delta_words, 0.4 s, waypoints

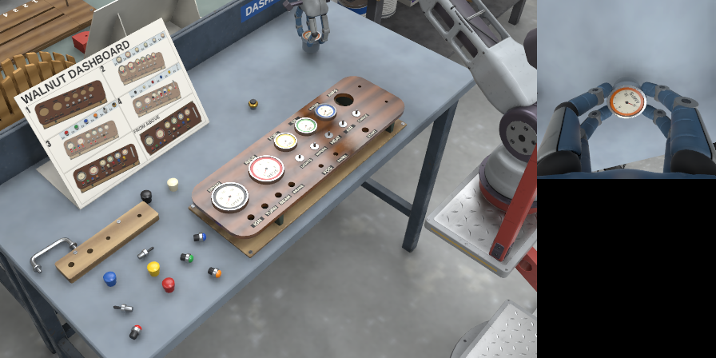R 123 1116 1574, 1 100 0, -42 0 91, 39, tips 19 -27 146, 18 28 146, -18 30 146, -18 -29 146. Base. Camera 1184, 0 74 67, 100 0 0

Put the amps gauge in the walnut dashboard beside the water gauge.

R right 15 up 24 near 59 ccw 34 close 15t499518494i500475492m500475492r500524492 B500500500
